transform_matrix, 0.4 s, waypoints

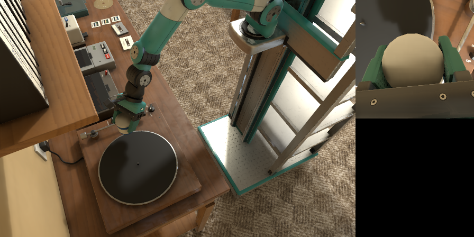R 842 11 960, 52 31 -79, 52 -86 0, 59. Camera 883 533 1752, -24 -49 -84, -90 43 0
matrix: 0.679 0.517 0.522 0.842 0.411 -0.856 0.314 0.011 0.609 0.001 -0.793 0.960; gripper: 0.059

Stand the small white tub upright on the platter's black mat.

matrix: 0.610 0.633 0.476 0.920 0.502 -0.774 0.386 0.101 0.613 0.003 -0.790 0.947; gripper: 0.049
